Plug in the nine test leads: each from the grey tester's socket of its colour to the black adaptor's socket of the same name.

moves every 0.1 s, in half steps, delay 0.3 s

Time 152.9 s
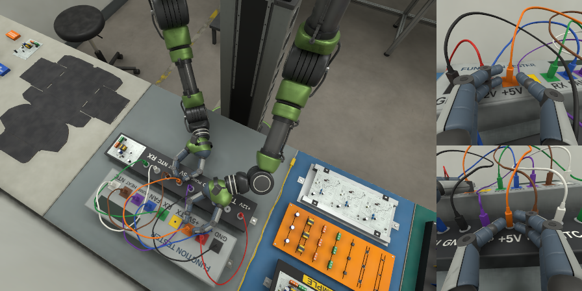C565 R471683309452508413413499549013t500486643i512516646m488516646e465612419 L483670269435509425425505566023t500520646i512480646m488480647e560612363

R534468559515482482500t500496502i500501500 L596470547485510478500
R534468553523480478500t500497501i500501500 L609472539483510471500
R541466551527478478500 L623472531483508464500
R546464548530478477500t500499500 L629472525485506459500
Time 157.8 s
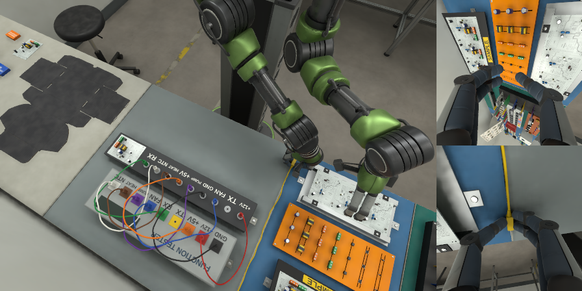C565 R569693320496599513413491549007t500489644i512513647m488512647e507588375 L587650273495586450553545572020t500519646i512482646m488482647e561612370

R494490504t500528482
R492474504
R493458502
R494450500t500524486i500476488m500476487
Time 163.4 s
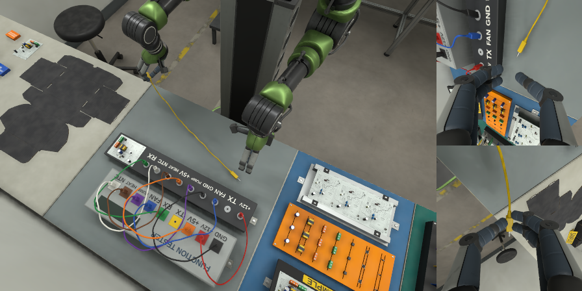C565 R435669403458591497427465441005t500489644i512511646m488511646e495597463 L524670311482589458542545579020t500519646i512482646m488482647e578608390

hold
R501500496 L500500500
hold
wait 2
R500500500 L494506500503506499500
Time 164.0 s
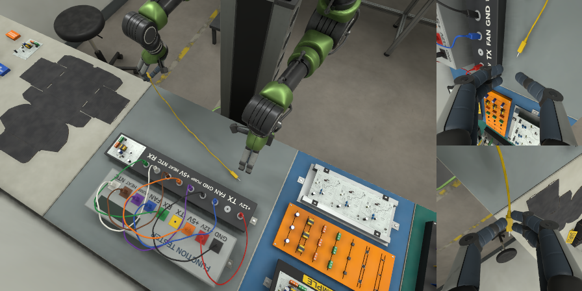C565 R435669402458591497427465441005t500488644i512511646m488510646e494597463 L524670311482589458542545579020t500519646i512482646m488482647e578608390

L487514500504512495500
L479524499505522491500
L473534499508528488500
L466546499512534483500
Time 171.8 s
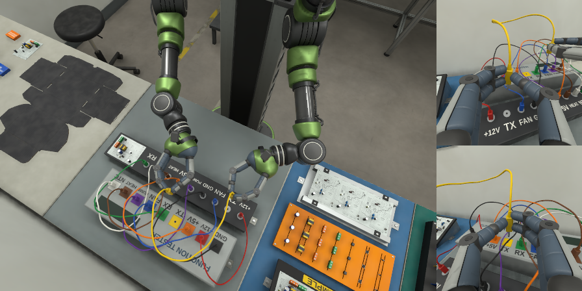C565 R469647283478506403402495521004t500489644i512511645m488510645e465612419 L511655284430507429429505570005t500510643i512488646m488488647e561610387

R499552472502506501500 L494572498505490498500
R500542483504506501500t500529482i500476488m500476488 L496556499505492498500
R501526492t500524487i500480491m500480491 L497534501
Rt500522488i500482491m500482491
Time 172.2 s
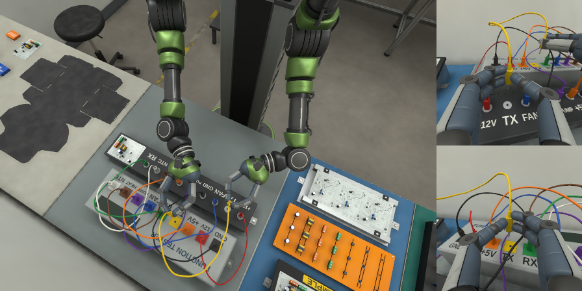C565 R469658273473507404404496526004t500489644i512511645m488510645e465611405 L509670282437506423423502564005t500510643i512488646m488488647e562611379

R499504502i500481491
L499500502
hold
hold
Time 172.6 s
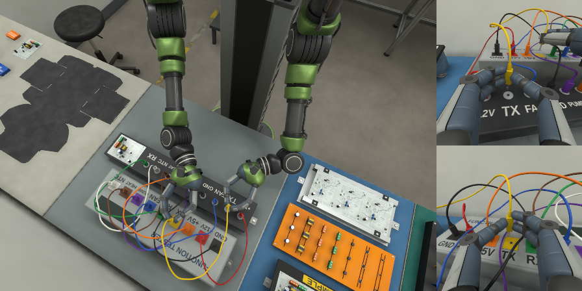C565 R469663271471508405404495529005t500489643i512512646m488511646e465610402 L509676282439508421421501561005t500510643i512488646m488488647e562612377

hold
hold
R501496504 L501498504
hold
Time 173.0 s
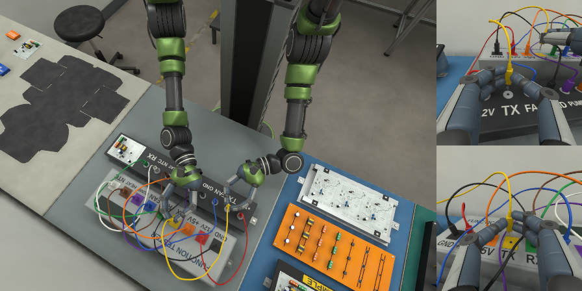C565 R469663271471508405404495529005t500489643i512512646m488511646e465610402 L509677282439509421421501561005t500510643i512488646m488488647e562612377

hold
L499498502
hold
hold
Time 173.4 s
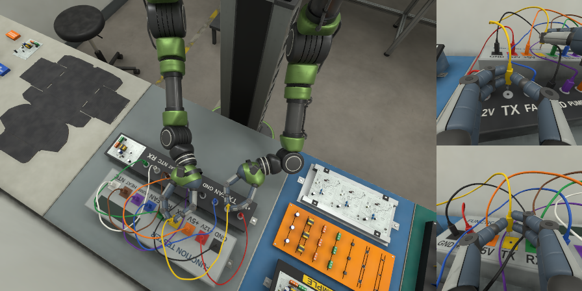C565 R469663271471508405404495529005t500489643i512512646m488511646e465610402 L509677282439509421421502562005t500510643i512488646m488488647e562612377

hold
R499506504501500503500 L499504502
R498514506502500505500 L497510503501500503500
R498516506 L497512503
R499516504 L499512502
R501514503499500502500 L499514502
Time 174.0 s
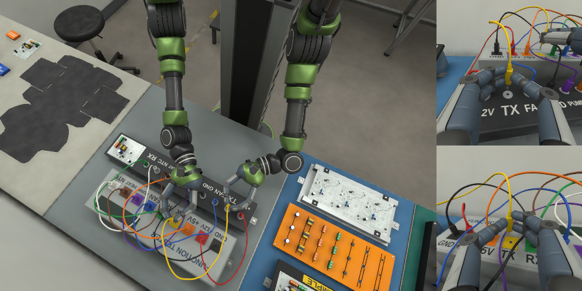C565 R469663271471509405404494528005t500489643i512512646m488511646e465610402 L509677282439509421421501562005t500510643i512488646m488488647e562612376

R501514503 L501516503
R501518503 L499518502
R499522502 L499522502
R499526502 L499526502
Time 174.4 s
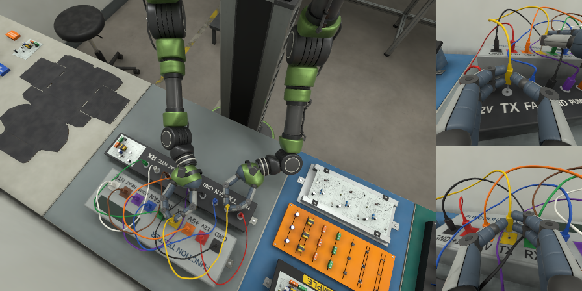C565 R468666272471509405404492529005t500489643i512512646m488511646e465610400 L509679282439508421421500561005t500510643i512488646m488488647e562612374

R501528503 L499528502
R501530503t500525485i500478489m500478489 L500528500
R501530503t500528483i500476488m500476488 L499528502
Rt500530480i500473485m500473485 L500524500
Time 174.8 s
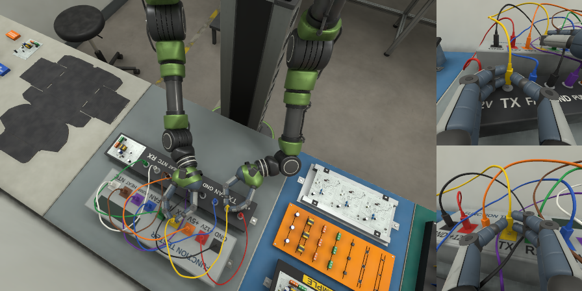C565 R469669272471508405404492528005t500489643i512512646m488511646e466609396 L509683282439508421421500561005t500510643i512488646m488488647e562612369

Ri500473486
hold
hold
hold
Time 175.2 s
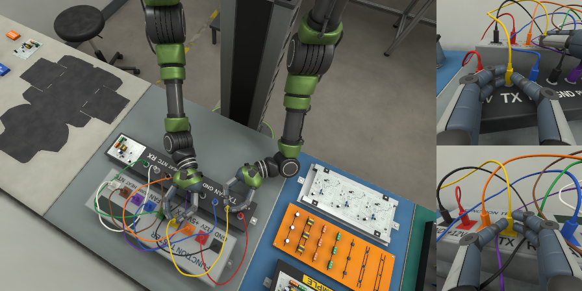C565 R469671272471507405404492528004t500490643i512512646m488511646e466607392 L509685282439507421421501562005t500510643i512488646m488488646e561612366

R499516504t500526484i500476488m500476488 L500516500t500483492i500515494m500515494
R499514504t500513493i500487494m500487494 L500514500t500499500i500501500m500501500
R499512504t500497501i500501499m500501499 L500512500t500501500i500499500m500499500
R501508504t500491502i500506500m500506500 L500508500t500502500i500497500m500497500
R502502507t500490503i500506501m500507501 L503502503t500503500i500497500m500496500
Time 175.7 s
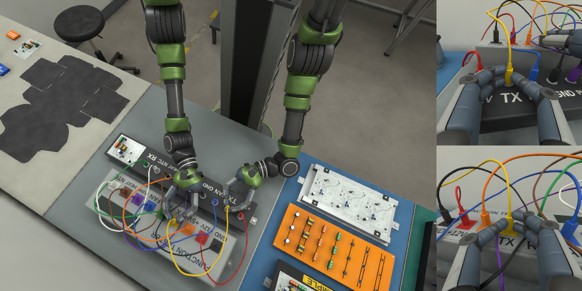C565 R469671272471507405404492528004t500490643i512512646m488512646e466608393 L509685282439507421421501562006t500510643i512487646m488488647e561612366

R502494511t500491503i500505501m500507501 L506496506
R506490525t500494502m500506501 L515494518t500502499m500495500
R511486542m500505501 L527488533t500500499
R521476571i500499500m500502500 L543480558m500496500
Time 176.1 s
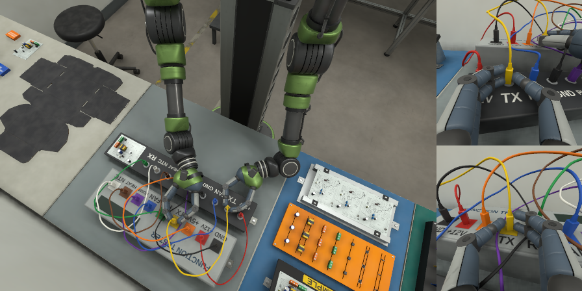C565 R469672272471509405404492528017t500482645i512517646m488516646e466609395 L509685282439508421421501562011t500514644i512485647m488487646e562612368

R529468593m500499500 L554468574500500500500
R525470596497496501500t500501500m500498500 L546468567503508491500t500502501i500499499
R519476585497492501500t500503499 L530470547505516479500t500503502i500499500
R512484574499488502500 L514476526510522467500t500504502m500501500
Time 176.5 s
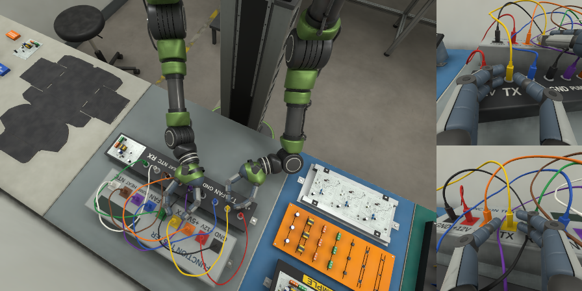C565 R471670279471509405404492528025t500478647i512519647m488520647e466611409 L514683288439509422421500562015t500514643i512484647m488482646e561612379

R510488567501486503500 L507482517512526462500i500499500
R506490568501488503500 L505484515514526460500
R504490567501488503500 L503482516514526460500
R501492568503490503500 L500482519514526460500
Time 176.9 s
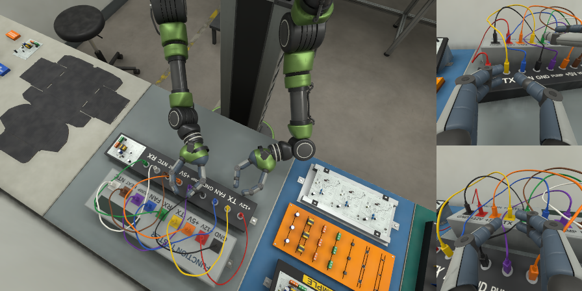C565 R474666293475508404403492524021t500480646i512518647m488519647e464612424 L518678296433519428428507569018t500517645i512483647m488482646e558610389

R497492569503490503500 L497482520512526460500t500501500
R494494570505490504500 L495482521512528460500
R490496569505490504500 L490482522512528460500
R486496569506490502500 L488482521510526459500
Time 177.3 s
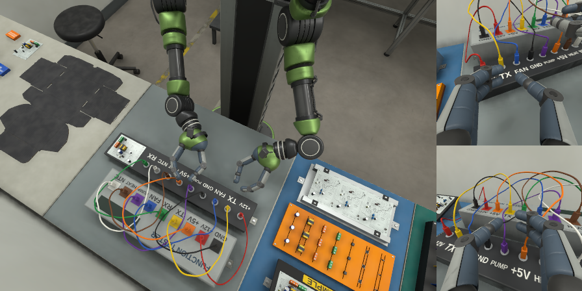C565 R475664304482510402402490517021t500480646i512518647m488519647e464611436 L518676298430540441442516580019t500518645i512482646m488482646e559609393

R483498572508492503500 L485482524510526459500
R478498579509494505500 L481480529508526458500
R472500590513494507500t500496500i500504500m500504500 L477476534506526460500t500505500i500495500m500495500
R461500603516496508500t500488500i500512500m500512500 L475472546500524464500t500513500i500487500m500486500
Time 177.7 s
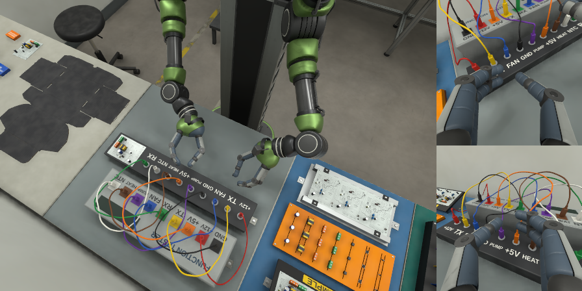C565 R474664315487513402401488511021t500480646i512518647m488519647e466609446 L517673302434560455459522589020t500519645i512482646m488482646e562608394

R452504612520498509500t500480500i500520500m500520500 L476468555494520470500t500521500i500479500m500479500
R451506608520502509500t500475500i500526500m500525500 L477470560490514481500t500525500i500474500m500474500
R454506594520506509500m500520500 L482472555489510490500
R464506572516506508500m500512499 L486478544491508497500t500511500
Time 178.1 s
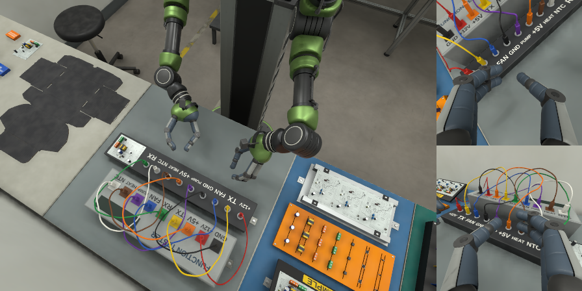C565 R468664330490520402402483507034t500473646i512524647m488525647e475604458 L513670309443575465478527594035t500527645i512475646m488475646e569608395

R471504551514506507500 L490484533494506500500
R481504529t500498500 L493490521
L495496509497502501500
R494502504502502501500i500501500
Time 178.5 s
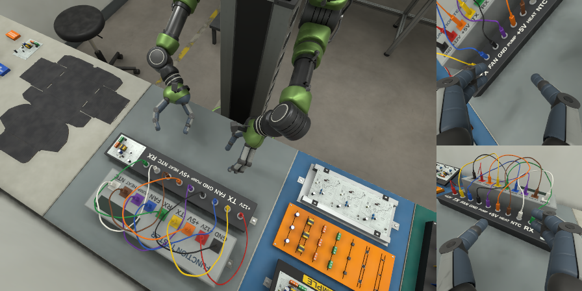C565 R461665345486529405403478507077t500452646i512546647m488547647e491599461 L511666317446576464485534593078t500548646i512453646m488453647e575605401

hold
hold
hold
hold
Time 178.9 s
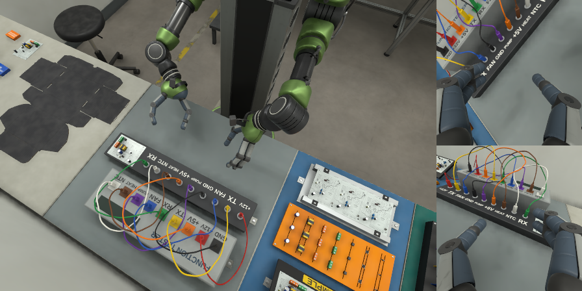C565 R459665348485532406403476508079t500451646i512547647m488548646e494598461 L510665319446575463486535593079t500549646i512452646m488452646e576605402

hold
R501500498
hold
hold
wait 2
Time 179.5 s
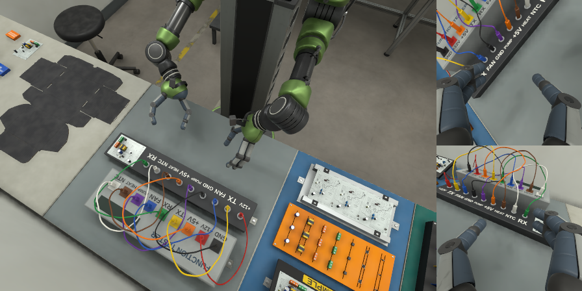C565 R459665348484532407403476508079t500451646i512548647m488548646e493598461 L510665319445575463486535593079t500549646i512452646m488452646e576605402

hold
hold
hold
hold
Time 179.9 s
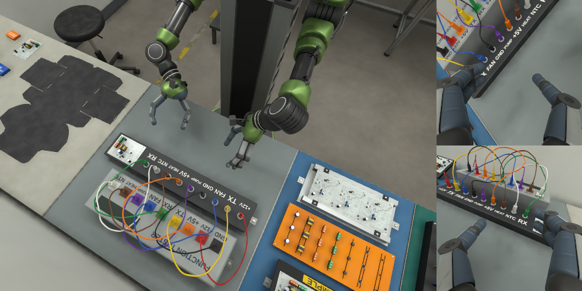C565 R459665348484532407403476508079t500451646i512548647m488548646e493598461 L510665319445575463486535593079t500549646i512452646m488452646e576605402

hold
hold
hold
hold
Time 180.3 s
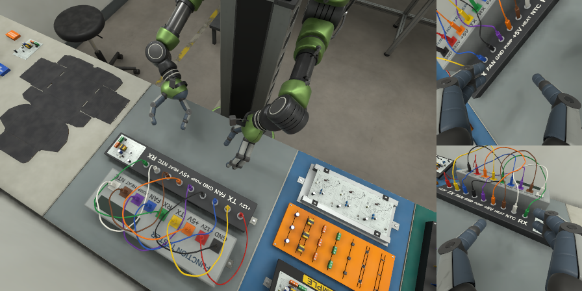C565 R459665347484532407403476508079t500451646i512548647m488548646e493598461 L510665319445575463486535593079t500549646i512452646m488452646e576605402

done
